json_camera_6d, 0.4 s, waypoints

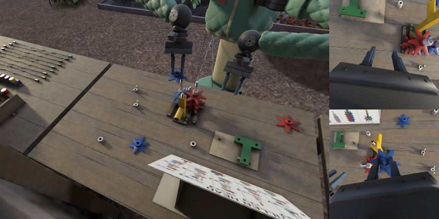R 54 -160 729, -3 95 32, -99 -8 13, 27. L 292 -87 771, -24 90 37, -86 -38 35, 47. Camera 698, -6 -61 -79
{"right": {"position": [0.054, -0.160, 0.729], "rotation": [-0.150, 0.310, -0.939, -0.988, -0.079, 0.132], "gripper": 0.027}, "left": {"position": [0.292, -0.087, 0.771], "rotation": [-0.451, 0.236, -0.861, -0.859, -0.377, 0.347], "gripper": 0.047}}

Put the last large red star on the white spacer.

{"right": {"position": [0.075, -0.158, 0.741], "rotation": [-0.120, 0.314, -0.942, -0.993, -0.050, 0.110], "gripper": 0.001}, "left": {"position": [0.403, -0.040, 0.762], "rotation": [-0.360, 0.269, -0.893, -0.916, -0.282, 0.284], "gripper": 0.047}}
